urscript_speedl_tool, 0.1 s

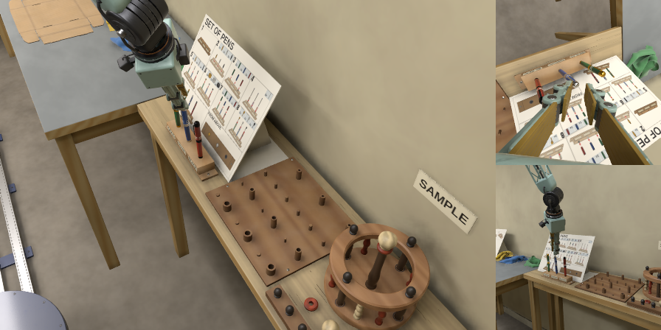R -175 677 918, 8 89 45, -11 -44 89, 27. Camera 869, 0 71 71, 100 0 0

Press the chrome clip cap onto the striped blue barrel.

speedl(in_tool([0.000, 0.016, 0.021, 0.39, 0.22, -0.84]), a=5)
rq_move(217)
